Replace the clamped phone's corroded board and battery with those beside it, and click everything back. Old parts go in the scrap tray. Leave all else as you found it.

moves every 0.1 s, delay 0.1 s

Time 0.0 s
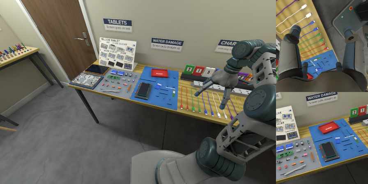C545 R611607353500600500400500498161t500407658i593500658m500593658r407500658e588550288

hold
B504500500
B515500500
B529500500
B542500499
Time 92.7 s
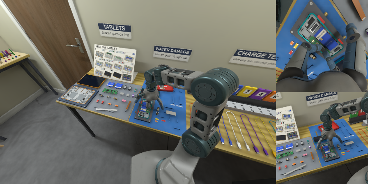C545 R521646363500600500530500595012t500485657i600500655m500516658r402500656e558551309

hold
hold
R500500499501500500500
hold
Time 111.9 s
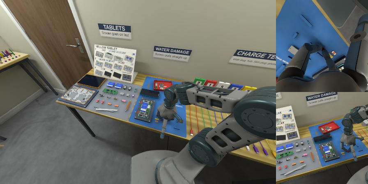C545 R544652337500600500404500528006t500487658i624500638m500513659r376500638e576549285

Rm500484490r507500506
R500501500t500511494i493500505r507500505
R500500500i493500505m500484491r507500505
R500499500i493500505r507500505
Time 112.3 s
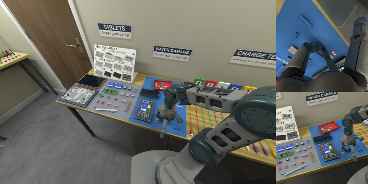C545 R544652337500600500404500528007t500487657i616500644m500513658r384500645e576549285

R500496500i493500505r507500505
R500492500i493500505r507500505
R498486502i493500504r507500505
R493480505i493500504r507500504
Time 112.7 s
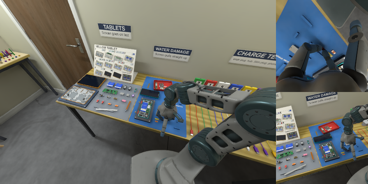C545 R544650337500600500404500528007t500487657i608500650m500513658r392500650e576549284

R485478511i492500504
R475480519i493500504
R466486526499501500500i494500503r503500502
R460492530r504500502
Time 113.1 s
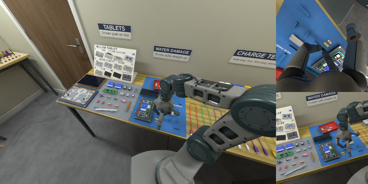C545 R536641343500600500404500528007t500487657i600500655m500513658r398500654e575549286

R459498530500501500500
R463504527r501500500
R471509521r501500500
R481512514
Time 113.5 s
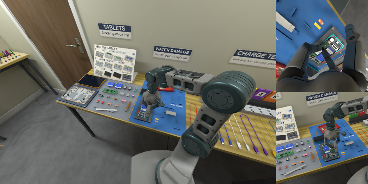C545 R520641355500600499404501529007t500487657i598500656m500513658r401500655e563549301

R490513508
R496511503e497506506
R499507500e501504501
hold
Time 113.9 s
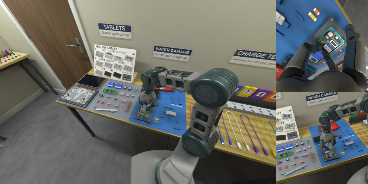C545 R516646358500600499404500529007t500487657i597500656m500513658r402500655e557551307

hold
hold
hold
hold
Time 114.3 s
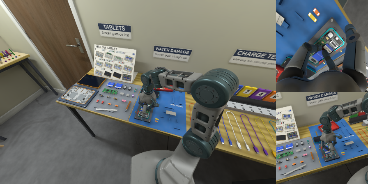C545 R516646358500600500404500529007t500487657i597500656m500513658r402500655e558551307

R500500501
R501501502500501500500
hold
R500502501
R500503500
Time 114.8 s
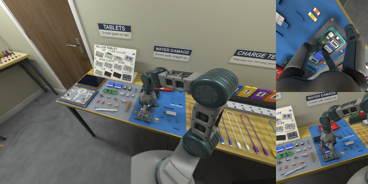C545 R516647358500600500405500530007t500487657i597500656m500513658r402500655e558551307

R500504500
R500506500
R500509500
R500512500
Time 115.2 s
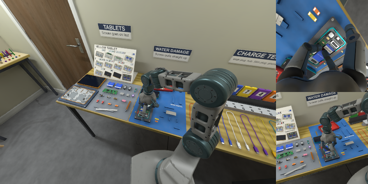C545 R516648359500600500405500530007t500487658i597500656m500513658r402500655e557552308

R500515500
hold
hold
R500509500
R500504500
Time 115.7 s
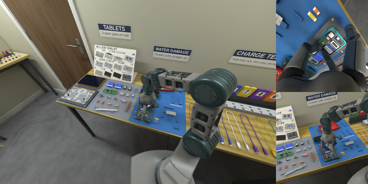C545 R516648359500600501405499530007t500487657i597500656m500512657r402500655e557552309

R500502500
R500500500
hold
hold
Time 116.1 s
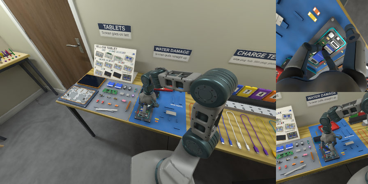C545 R516647358500600500405500530007t500487658i597500656m500513657r402500655e557551308

Rr501500500
Rt500508496i507500497m500489494r494500497
R500500500t500501498i518500490m500497497r485500491
Rt500497500i520500487m500503500r479500487
Ri519500486r482500488
Rt500497501i512500490m500504501r486500489
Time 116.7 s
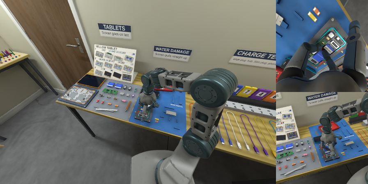C545 R516648358500600500405500530007t500487657i612500648m500513657r390500649e557551308

hold
Rm500501500
R500499500i502500498
R500497500i501500499
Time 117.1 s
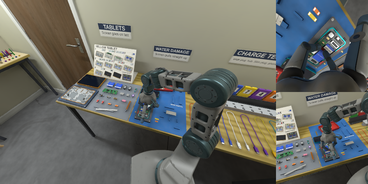C545 R516648358500600500405500530014t500484658i623500639m500516658r377500638e557551308

R501494499
R504489495
R508484488
R517485475
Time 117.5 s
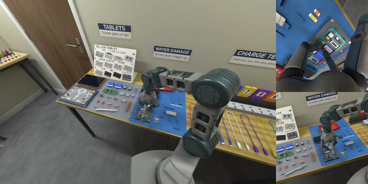C545 R517645357500600500405500530013t500484658i624500638m500516657r376500638e559551306

R524491465
R528501460500499500500
R527511462
R520519471
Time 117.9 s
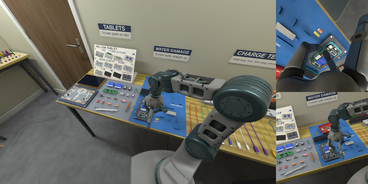C545 R526641344500600501405499530013t500484658i624500638m500516657r376500638e569549293

R512523482
R505520492
R502514497
R501508500
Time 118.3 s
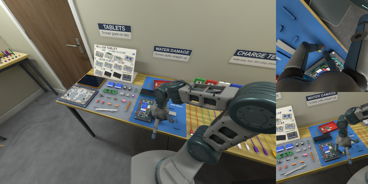C545 R532650335500600500404500529013t500484658i624500638m500516657r376500638e573549288

R500505500
R500503500
hold
hold
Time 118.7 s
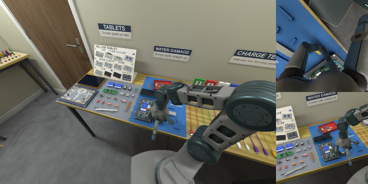C545 R532652335500600500404500529013t500484658i624500638m500516657r376500638e572549289

hold
Rt500506500m500495500
hold
Rt500506499
Rt500506499m500495500
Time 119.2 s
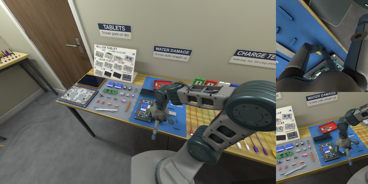C545 R532652335500600500404500529006t500488658i624500638m500513658r376500638e572549289

Rt500506500m500495500
Rt500504500m500495500
Rt500502498m500496498r500500501
Rt500505496i497500503m500490494r502500502
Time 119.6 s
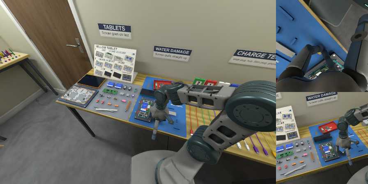C545 R532652335500600500404500529000t500492659i624500638m500511659r376500638e572549289

Rt500509493i493500506m500485490r506500505
R500501500t500511494m500484490r507500506
Ri493500505r507500505
Ri493500505r507500505
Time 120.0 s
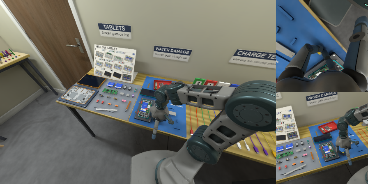C545 R532652335500600500404500529000t500491657i618500643m500510658r381500643e572549289

R500500500i493500505r507500505
R500499500i493500505r507500505
R500496500i493500505r507500505
R500492500i493500504r507500504
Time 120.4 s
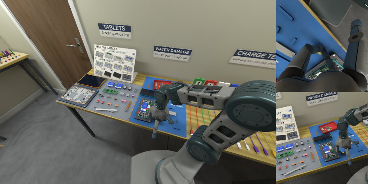C545 R532652335500600500404500529000t500491658i610500649m500510658r389500648e572549289

R499487502500503500500i493500504r507500504
R498482506500508500500i494500503r508500504
R496480515500518500500i493500503
R494481524500530500500i494500503r506500503
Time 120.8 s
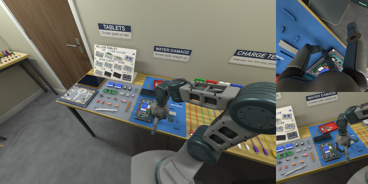C545 R532646337500600500407500537000t500491658i603500653m500510658r398500653e574549288

R492485532500540500500
R490489537500548500500
R489494540500552500500
R489499542500553500500
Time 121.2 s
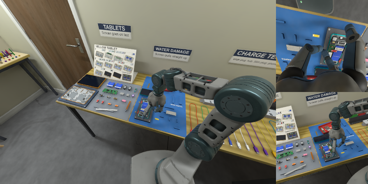C545 R528640351500600500447500584000t500491658i598500656m500510658r402500655e568549295

R490503539500550500500
R491506535501545500500
R493509527501535500500e488508523
R495512518501523500500
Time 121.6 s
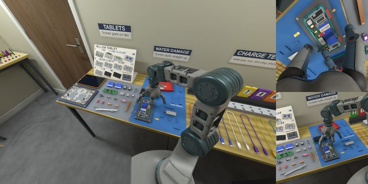C545 R524641367500600500514500599000t500491658i597500656m500510658r402500655e560551308

R498512509501513500500
R499510503
R500507500
hold
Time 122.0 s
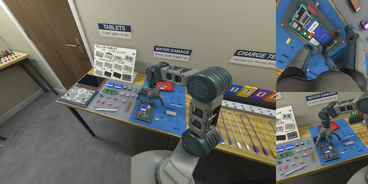C545 R523646371500600500530500595000t500491658i597500656m500510658r402500655e557553313

hold
hold
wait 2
R500500500499500500500
R500501499
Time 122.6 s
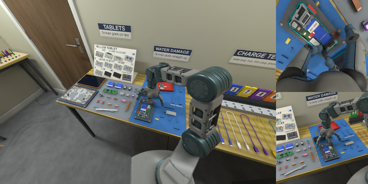C545 R523646371500600500530500595000t500491658i597500656m500510658r402500655e557553313

R500502500
R500503500
R500504500
R500506500
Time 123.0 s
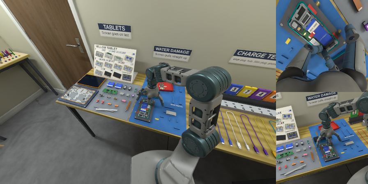C545 R523647371500600500530500595000t500491658i597500656m500510658r402500655e557553314

R500508500
R500512500
R500514500
R500515500
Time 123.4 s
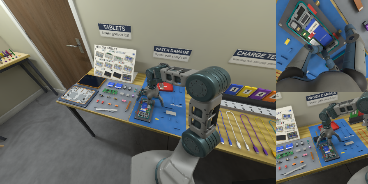C545 R523648371500600500530500595000t500491658i597500656m500510657r402500655e557553315

R500514500
R500509500
R500504500
R500501500
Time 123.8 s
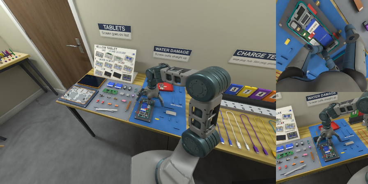C545 R523648371500600500530500595001t500491657i597500656m500511657r402500655e557553314

R500500500
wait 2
R500500500t500509495i503500499m500486492r498500499
R500499500t500502497i513500493m500493496r489500494
Rt500495499i518500489m500502499r480500488
